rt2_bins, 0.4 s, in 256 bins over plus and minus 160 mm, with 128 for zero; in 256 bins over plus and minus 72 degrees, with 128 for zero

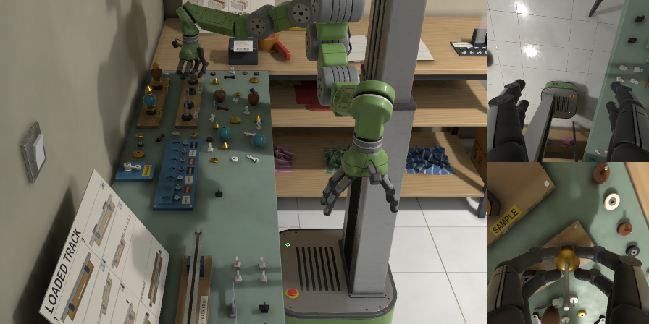R 504 -444 30, -1 0 -100, -57 -82 0, 20, tips 19 -18 129, 18 17 130, -18 16 130, -18 -17 130. L 54 564 210, 0 0 -100, 100 7 0, 126, tips 18 74 147, 18 -74 147, -18 -74 147, -18 74 147. Base. Camera 305 1602 1016, 0 -83 -56, -100 0 -1

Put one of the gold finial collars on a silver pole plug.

0 128 128 128 128 128 128 198 128 125 128 128 132 129 128 132 128 128 125 128 128 128 128 128 128 128 0 128 128 128 128 128 128 128 128 128 128 128 128 128 128 128
